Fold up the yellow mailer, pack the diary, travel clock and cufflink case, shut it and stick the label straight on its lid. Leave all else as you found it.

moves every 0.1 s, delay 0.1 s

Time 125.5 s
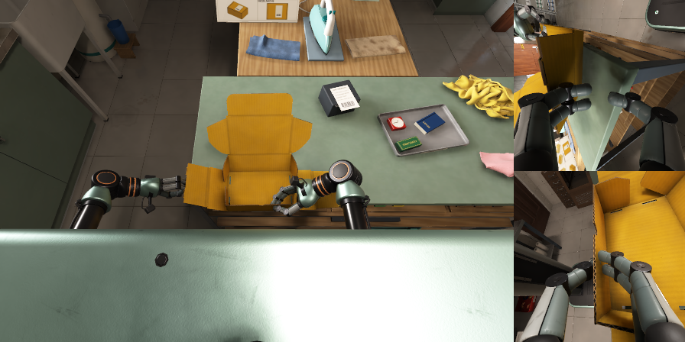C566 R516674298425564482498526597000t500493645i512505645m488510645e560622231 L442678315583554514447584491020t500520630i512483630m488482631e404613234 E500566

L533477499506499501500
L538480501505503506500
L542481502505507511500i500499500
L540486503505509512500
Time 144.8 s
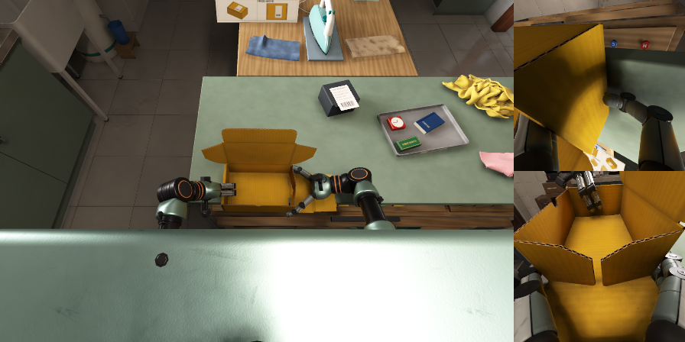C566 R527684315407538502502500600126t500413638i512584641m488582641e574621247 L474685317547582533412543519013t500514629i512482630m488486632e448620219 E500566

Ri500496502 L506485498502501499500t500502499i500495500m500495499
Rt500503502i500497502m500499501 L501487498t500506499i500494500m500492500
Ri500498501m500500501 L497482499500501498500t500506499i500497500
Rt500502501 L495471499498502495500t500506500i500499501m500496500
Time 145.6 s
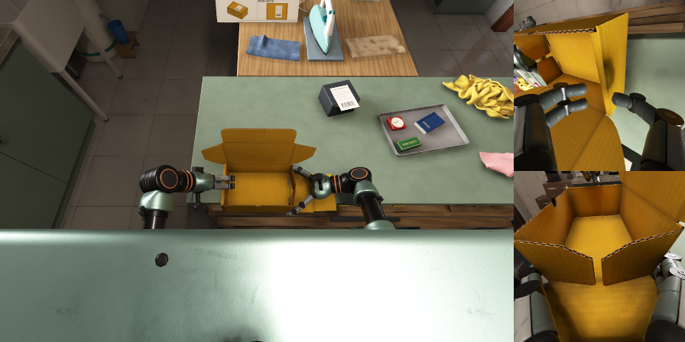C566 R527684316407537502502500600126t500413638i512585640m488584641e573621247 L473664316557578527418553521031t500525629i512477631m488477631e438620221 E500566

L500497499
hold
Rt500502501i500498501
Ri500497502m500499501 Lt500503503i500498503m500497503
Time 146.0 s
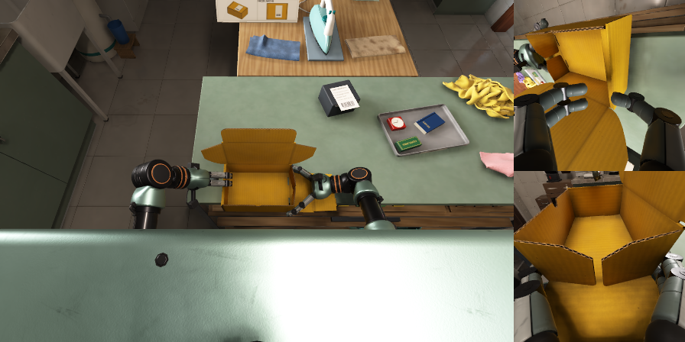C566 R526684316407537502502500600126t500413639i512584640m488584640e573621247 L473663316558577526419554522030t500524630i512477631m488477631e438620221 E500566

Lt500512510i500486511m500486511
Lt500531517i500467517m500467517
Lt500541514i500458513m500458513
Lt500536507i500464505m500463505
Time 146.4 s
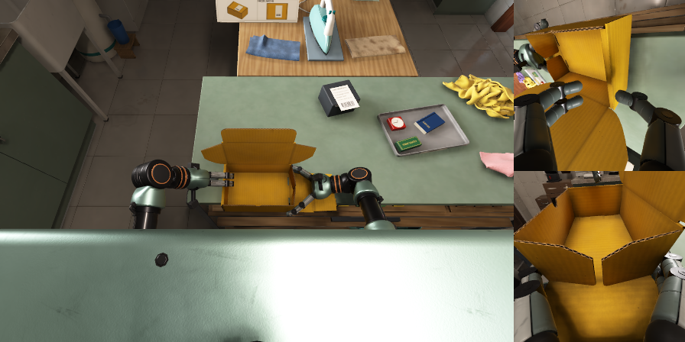C566 R527684316407537502502500600126t500414639i512584640m488583641e573621247 L473663316558577526419554522071t500543644i512455646m488456646e438620221 E500566

Rm500498501 Lt500522500
Lt500511497i500491498m500491498
Lt500505498
Lt500502499i500500499
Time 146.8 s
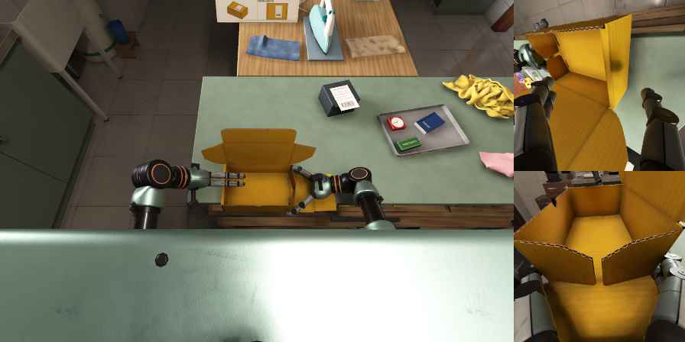C566 R527684316407537502502500600126t500414639i512584641m488583641e573621247 L473663316558577526419554522126t500573646i512427647m488427647e438620221 E500566

Ri500498501 L500497498497497498500t500491500i500509500m500509500
Rm500499500 L501493496493492496500t500487500i500513500m500512500
L502489494488487494500t500488500i500512500m500512500
Ri500499501m500501500 L503487492484483492500t500492500i500511500m500511500
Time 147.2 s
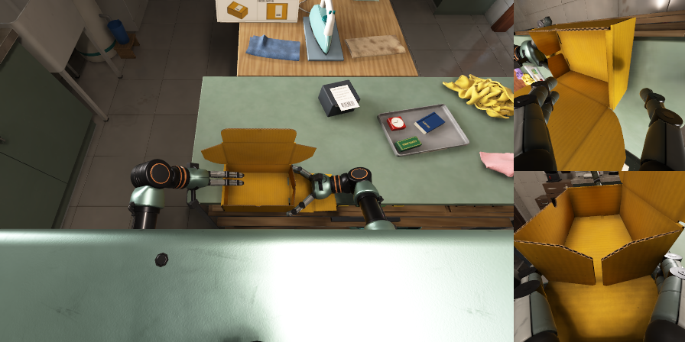C566 R527684315407537502502500600126t500414639i512584641m488583641e573621247 L473661315559577525419558510111t500564646i512437647m488436647e437620221 E500566

Ri500498501m500499500 L506486491482480491500t500494500i500512500m500511500
Ri500496502m500498502 L509486490480479491500t500495500i500512500m500511500
Rm500499500 L512488490477478490500t500494500i500512500m500511500
Ri500497501m500499501 L515493492477477491500t500493500i500512500m500511500
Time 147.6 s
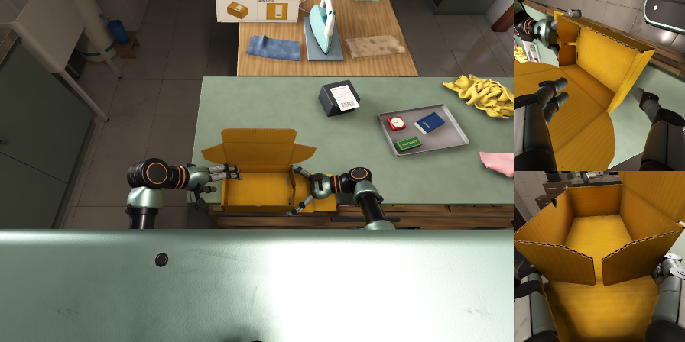C566 R527684316407537502502500600126t500414639i512584641m488583641e573621247 L476655311562576521431565469090t500557646i512450647m488449647e440620220 E500566

Ri500498501 L518499496477478492500t500492500i500512500m500511500
Ri500499500 L518504500477478491500t500492500i500512500m500512500
Ri500499501 L517506505477478491500t500491500i500510500m500512500
Rm500499500 L515508508476478492500t500491500i500505500m500505500
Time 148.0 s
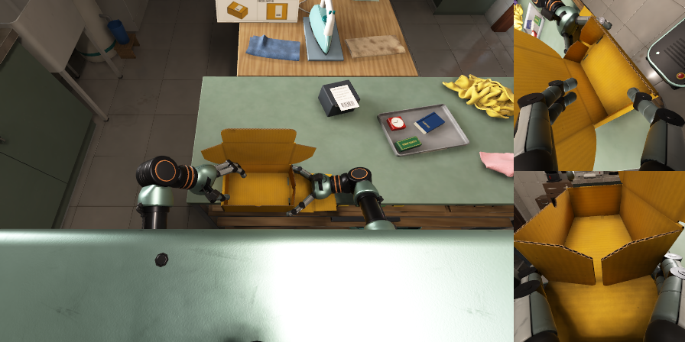C566 R526684316407537502502500600126t500414639i512584640m488583641e573621247 L484656310565574517457554428068t500548646i512464647m488462647e449620222 E500566

L513510508476479493500t500491500i500504500m500505500
L511510508478480494500t500490500m500504500
Rt500501501m500501500 L509509508480482495500t500499500m500503500
L508507507483485496500t500496499i500505499m500506499
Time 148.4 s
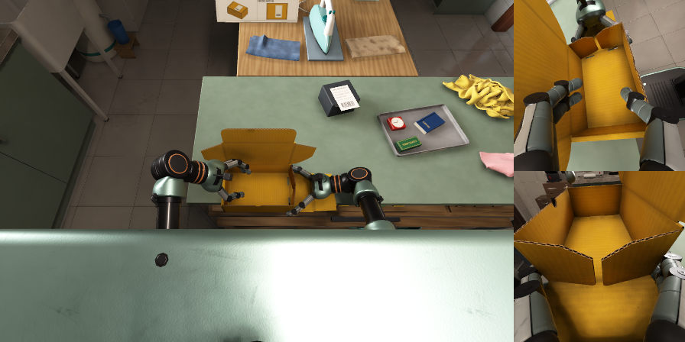C566 R526684315407537502502500600126t500414639i512585640m488583641e573621247 L490660314568572512488527405052t500537646i512469647m488468647e453621228 E500566

L505511505489490497500i500501500m500501500
L501517501t500495499i500502499m500503499
L499521499499499500500t500496500i500498500m500499500
L499522499t500498500i500501500m500501500
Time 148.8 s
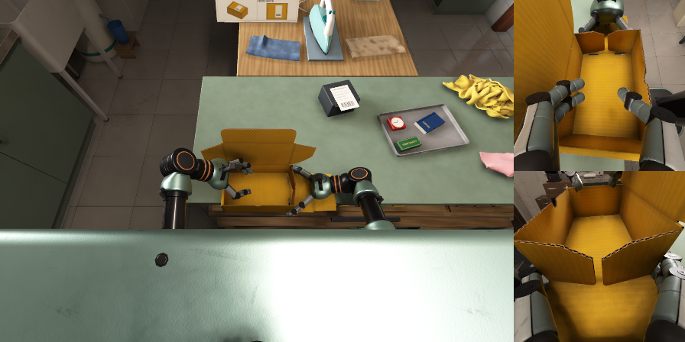C566 R526684315407537502502500600126t500413639i512585641m488584641e573621247 L491666316569571510501514401046t500534645i512471646m488471646e452621231 E500566

L499520499t500498500i500498500m500498500
L500516499
L500514499i500499500
L499513499500499501500
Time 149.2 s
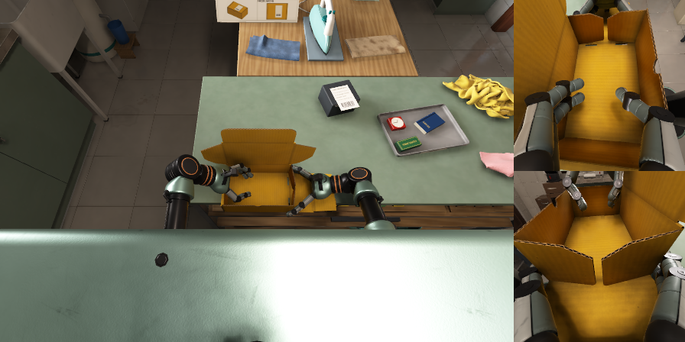C566 R527684315407537502502500600126t500413639i512585641m488584641e573621247 L492675316569572510501514401045t500532645i512470646m488470646e451621232 E500566

L499513499
L500513499
L500511499500500501500
L500508499
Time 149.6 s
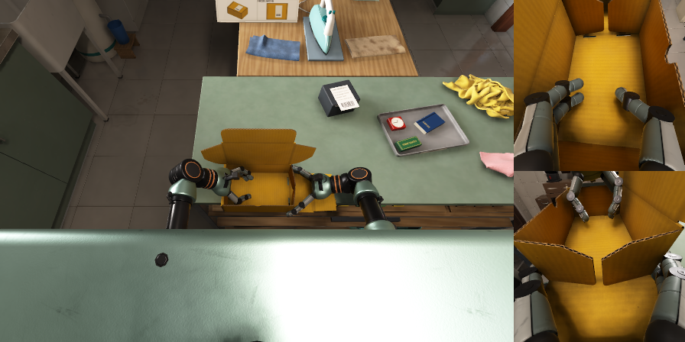C566 R527684315407537502502500600126t500413639i512585640m488584641e573621247 L491681316568572511501513401045t500532645i512470646m488469646e451621232 E500566

L500506499500500501500
L500505499501500502500
L500508499
L500511498
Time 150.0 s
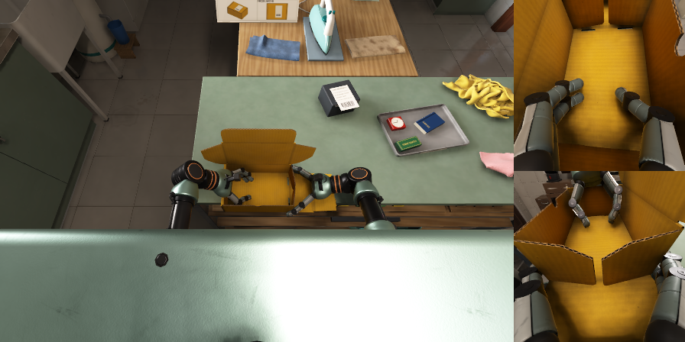C566 R527684316407537502502500600126t500413639i512585640m488584641e573621247 L491683317566574511501514401045t500532645i512470646m488469646e452621233 E500566

L500511498
Ri500499500 L499511498500500498500
Lt500500501
hold
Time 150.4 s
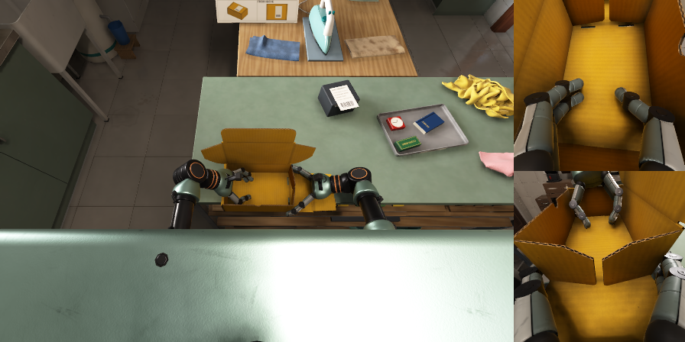C566 R526684316407537502502500600126t500414639i512585640m488584641e573621248 L491684317565575510502512401045t500531645i512470646m488469646e452621235 E500566

hold
R495500499 Lt500501501
R492501497t500501500i500499500 Lm500500501
R493501497500499500500t500499499i500501500m500501500
R496500498t500497498i500501499m500501499
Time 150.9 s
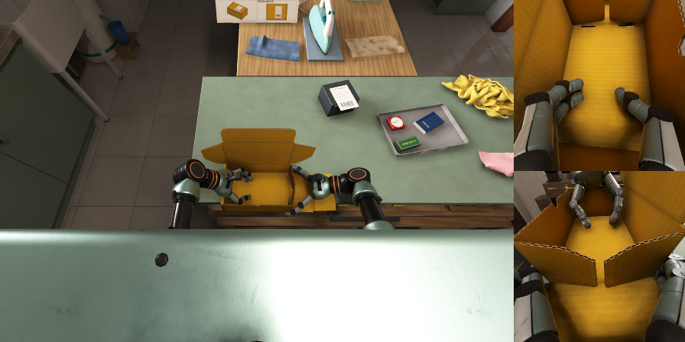C566 R525684315407537502502500600126t500414639i512588638m488587639e572621247 L491684317565575510502512401044t500531645i512470646m488470647e451621235 E500566

Rt500495497i500501499m500501499
R500499499t500498499i500498501m500498500 Lt500501501
R511494500t500494496i500503498m500505496
R522489500t500490491i500511493m500512491 Lt500501502
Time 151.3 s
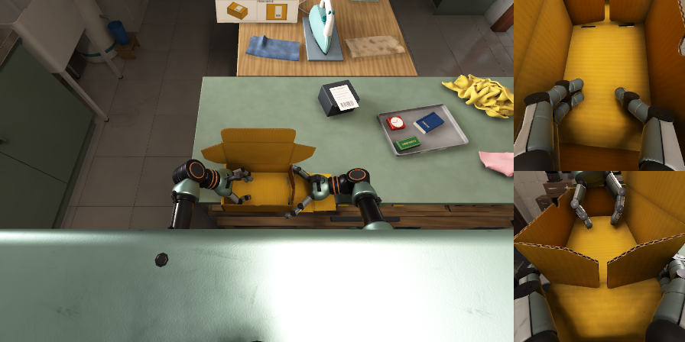C566 R526684315407537502502500600126t500411637i512590636m488589638e573621247 L491684317565575510502512401045t500531645i512470646m488470647e452621234 E500566

R526484500
R524480501i500506496m500507495 Lm500499500
R523479501 Lt500502501
R521480501m500501500
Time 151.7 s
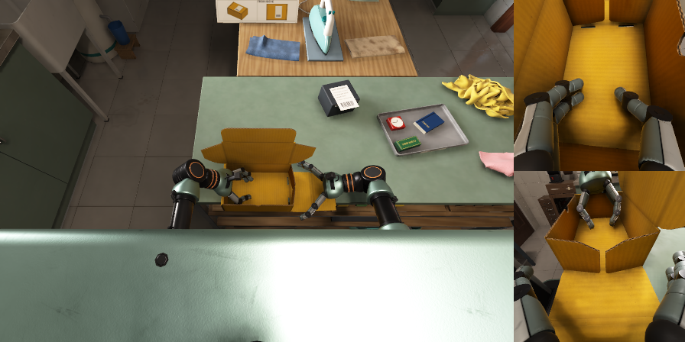C566 R537677315407538501501500600126t500401628i512600630m488598631e582619244 L491684318566575510501512401044t500531646i512470646m488469647e451621235 E500566

R513487501 Lm500500499
hold
R499500501 Lt500503500
hold
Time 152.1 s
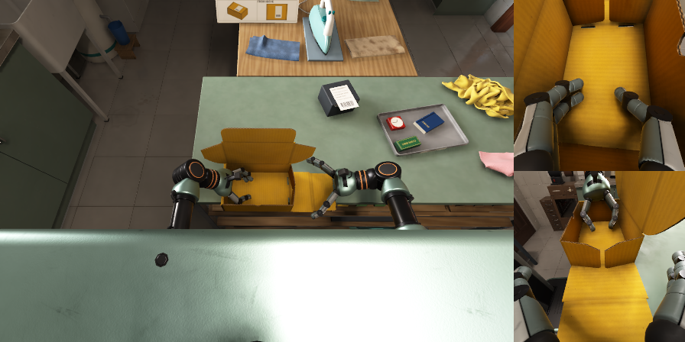C566 R542672315407538501501500600126t500401628i512599631m488600631e585618243 L491684318566575510501512401044t500531646i512470646m488469646e451621235 E500566

hold
Lt500503501
R499500502
R499500503
hold
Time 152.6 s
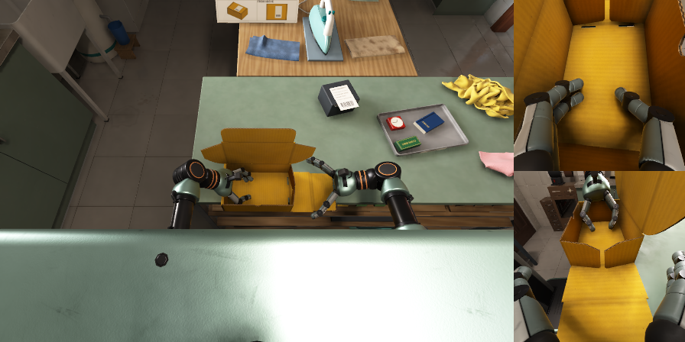C566 R542672315407537501501500600126t500401628i512599631m488599631e585618243 L491684318565575510502512401045t500531645i512470646m488469646e452621235 E500566

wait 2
Rt500501501i500498501m500498500
Rt500507506i500493505m500493505
Rt500515512i500484511m500484510 Lm500500501
Rt500521515i500479513m500479513
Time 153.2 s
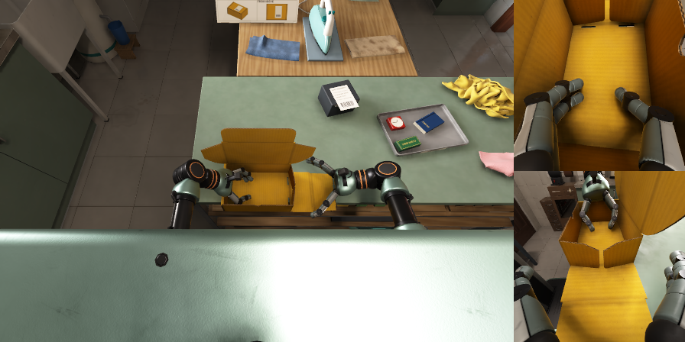C566 R542672315407537501501500600126t500406633i512593635m488593635e585618243 L491684318565575510502512401045t500531645i512470646m488469646e452621235 E500566

Rt500518512i500481511m500481511 Lt500504502
Rm500488507 Lm500501500
L500511498
Ri500497502
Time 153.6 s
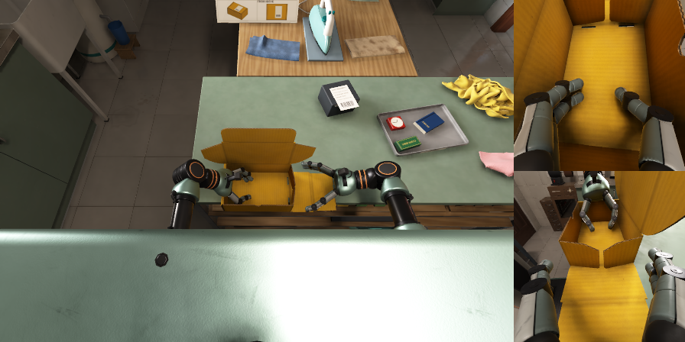C566 R542672315407537501501500600126t500424645i512575646m488575646e585618243 L491684318565575510502512401045t500531646i512470646m488470647e452621235 E500566

Rt500501501
R501499499503499499500
R505498496509497498500
R510496492515495498500
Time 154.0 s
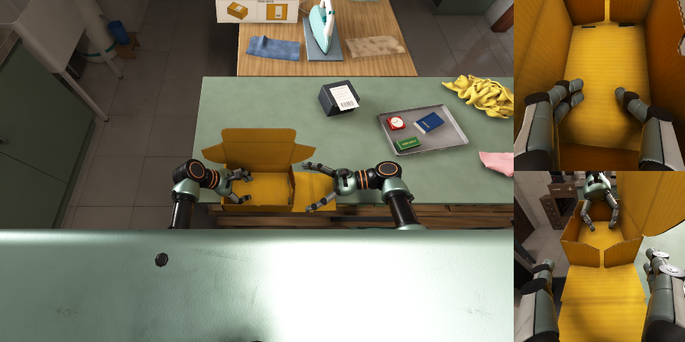C566 R543672314408539502499493600126t500424646i512574647m488574647e587617241 L491684318566575510502512401045t500531646i512470646m488470647e452621235 E500566

R513494488521492497500 Lt500504501m500500499
R516493486524490495500
R518491484527489495500
R519491483528488495500
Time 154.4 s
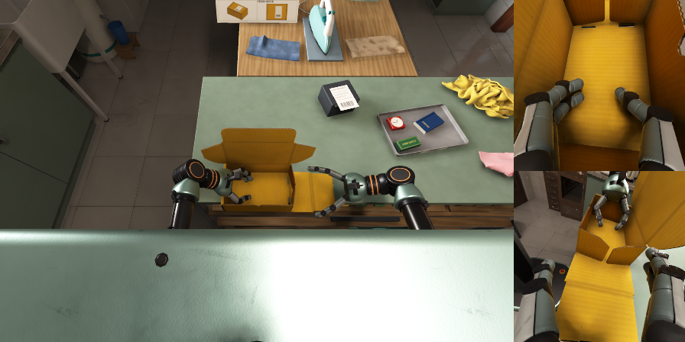C566 R550669308410543504484460590126t500424646i512574647m488574647e595614233 L491684318565575510502512401045t500531646i512470646m488470646e452621235 E500566

R518491483528488495500
R518491484528487495500
R518492484527487494500
R518492484527487494500 Lm500500501
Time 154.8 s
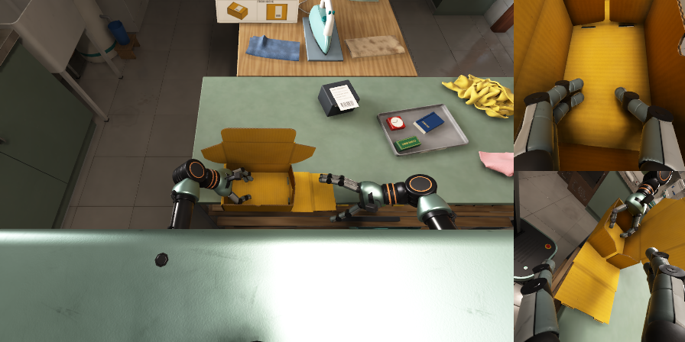C566 R558665300413549506464429561126t500425646i512574647m488574647e606605224 L491684318565575510502512401045t500531646i512470646m488470646e452621235 E500566

R518491483527485494500
R516492485525486494500
R515493487522488495500
R512494490517490496500 Lt500505501
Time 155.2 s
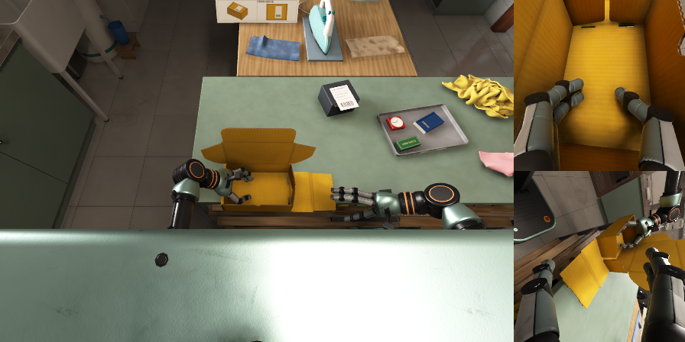C566 R566662293416554509449417522126t500425646i512574647m488574647e618593219 L491684318565575510502512401045t500531646i512470646m488470647e451621235 E500566

R509496492513492496500
R505497496509495497500
Lm500499500
R499500501
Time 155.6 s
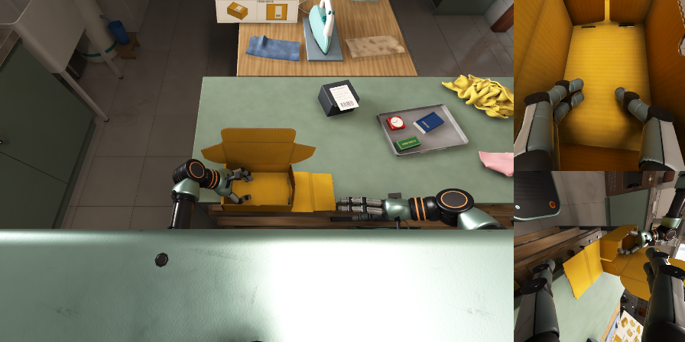C566 R569660290418556510444417506126t500425646i512574647m488574647e622586218 L491684318565575510502512401045t500531645i512470646m488470647e451621235 E500566

hold
Lm500500499
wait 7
Lm500500501
hold
R499501501t500509500i500492500m500491500
R498504501t500512500i500488500m500488500
R498507501t500511500m500489500
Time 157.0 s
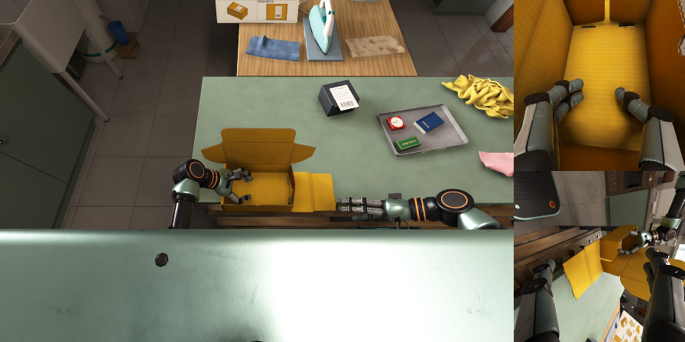C566 R569661290418556510444417506123t500429646i512569647m488569647e622587217 L491684318565575510502512401045t500532645i512470646m488469647e451621235 E500566

R499509501499500501500t500509499i500490499m500490499
R499511501t500507500i500490500m500489500
R498513501t500506500i500489500m500489500
R498513500500501500500t500506500i500488500m500488500
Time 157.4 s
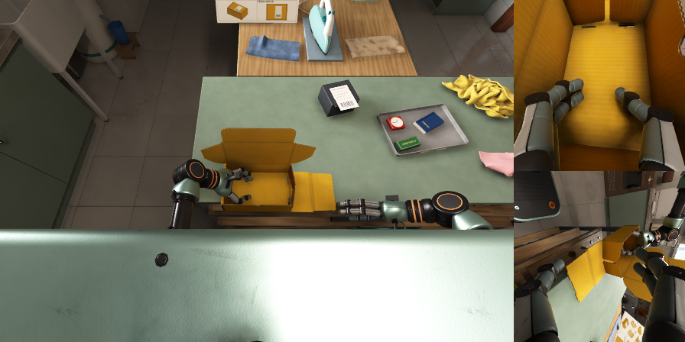C566 R569665290417555509445416507098t500441646i512556647m488555647e617593217 L491684318565575510502512401045t500532645i512470646m488469647e451621235 E500566

R498513500t500507500i500489499m500488498
R499514501t500507499i500489494m500488493
R498514501499500501500t500508499i500488488m500488487
R498513500t500508498i500488485m500488486 Lm500500499
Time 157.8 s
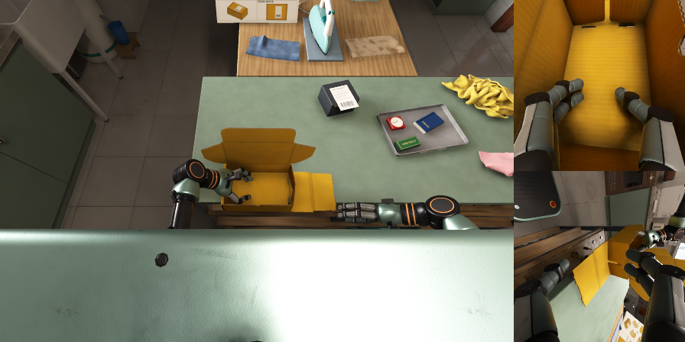C566 R568672289417554510446416507075t500449646i512541644m488540643e612598217 L491684318565575510502512401045t500532645i512470646m488469647e452621235 E500566

R498513500t500509495i500489489m500489490
R498513501t500509491i500489494m500489495
R498513501499501500500t500510488i500490498m500490498
R499513500t500512489i500489500m500495500
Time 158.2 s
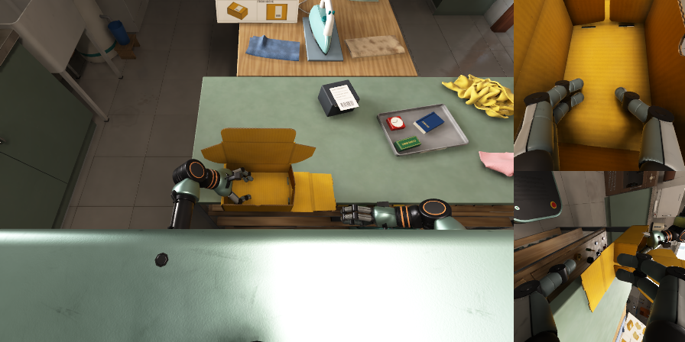C566 R568677289416554510447416508049t500460639i512527631m488526631e608602218 L491684318565575510502512401045t500532645i512470646m488470646e452621235 E500566

R499513500t500510492i500495500m500495500
R498513501500500500500t500508496i500495500m500495500
R498513501500501501500t500506499 Lm500500501
R498513501t500505500
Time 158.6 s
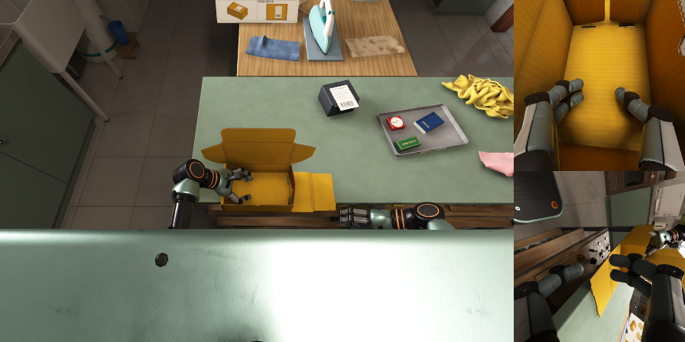C566 R568683289416553510448415509030t500472629i512520631m488520630e604606220 L491684318565575510502512401045t500532645i512470646m488469646e452621235 E500566

R498514500499500500500t500507500
R499514500499500500500t500505500 Lm500501500
R499513500t500505500
R498513500t500501499i500498499m500498499
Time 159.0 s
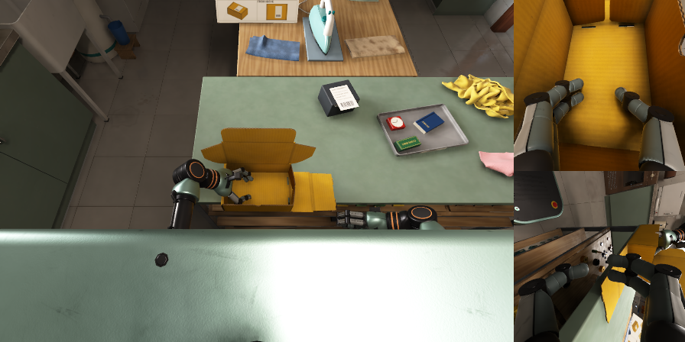C566 R567689288415552511449415510022t500479629i512518630m488518630e600609223 L491684318565575510502512401045t500532645i512470646m488469647e452621235 E500566

R498513501499501500500t500502500i500500501m500500501
R498513501t500501500i500501500
R499513501m500501501
R499513500500500501500
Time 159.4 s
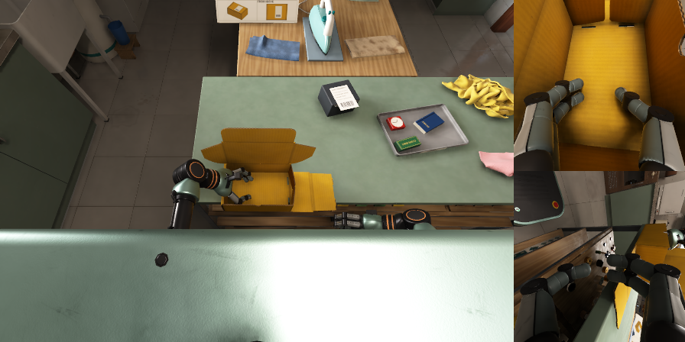C566 R567695288415552511449415511020t500481629i512518631m488518631e597612227 L491684318565575510502512401045t500532645i512470646m488470647e452621235 E500566

R498514500
R498514500499500500500
R499513501499501500500i500499500
R499513501
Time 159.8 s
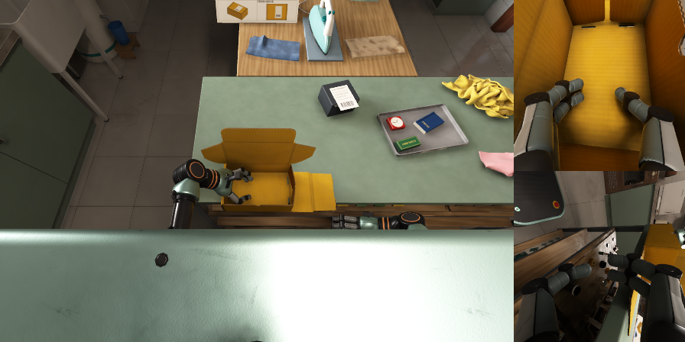C566 R567701288414551511451414511020t500481629i512519630m488518631e594614232 L491684318565575510502512401045t500532645i512470646m488470647e452621235 E500566

R499513500
R498513500499500500500 Lt500504502
R498512500
R499510500
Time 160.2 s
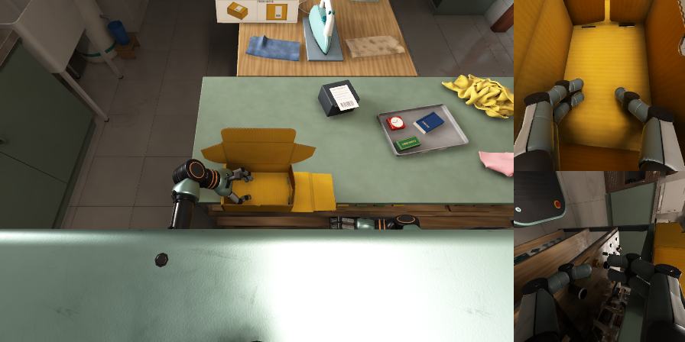C566 R566707287414550512451413512020t500481629i512518630m488518631e591616239 L491684318565575510502512401045t500531645i512470646m488470647e452621235 E500566

R499508501 Lm500500499
R498505506 Lt500504501
R498502513500500500500
R498500519 Lm500499500
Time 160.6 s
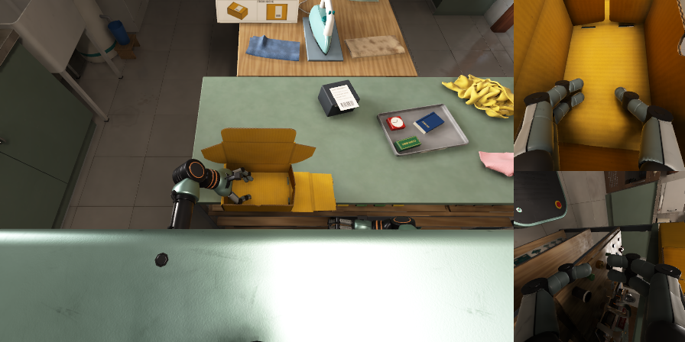C566 R566710289414550512451413512020t500481629i512518630m488518631e590616245 L491684318566575510502512401044t500531646i512470646m488470646e452621235 E500566

R497500522
R497500517
R498500508 Lm500499501
R500494503 Lt500504501
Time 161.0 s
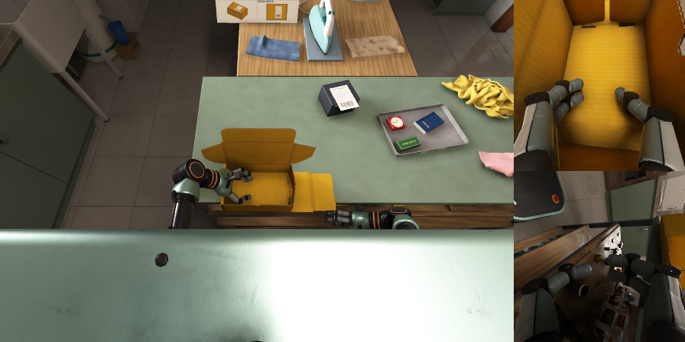C566 R565710296414550512451413512020t500481629i512518630m488518631e589616252 L491684317565575510502512401045t500531646i512470646m488469646e452621235 E500566

R501483503
R500475503500500501500
R500469503501501501500 Lm500501500
R499463505501501501500 Lt500504501
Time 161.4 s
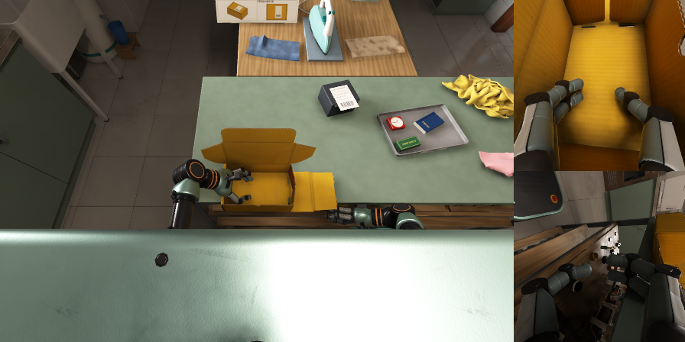C566 R565702297414550512452413512020t500481629i512518630m488518631e593615239 L491684318565575510502512401045t500531645i512470646m488469647e452621235 E500566

R495457508502500501500m500500499
R486450513504498501500
R475448518505498499500
R465453523505500496500
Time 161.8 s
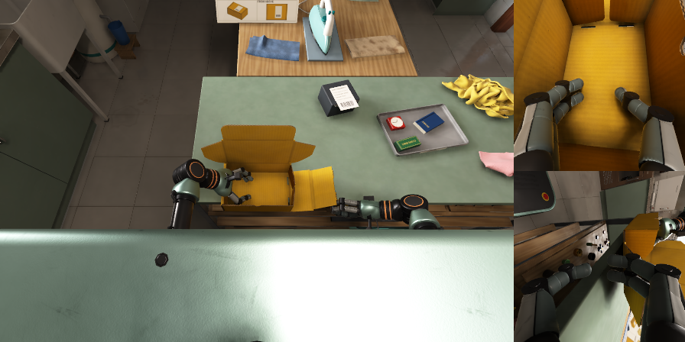C566 R563685300414549513452413509019t500481629i512518630m488517630e598611229 L491684318565575510502512401045t500531645i512470646m488469647e451621235 E500566

R458461526505500493500i500501500
R455471526505496489500
R458481526506493488500
R462489524505491489500 Lt500505501m500501499
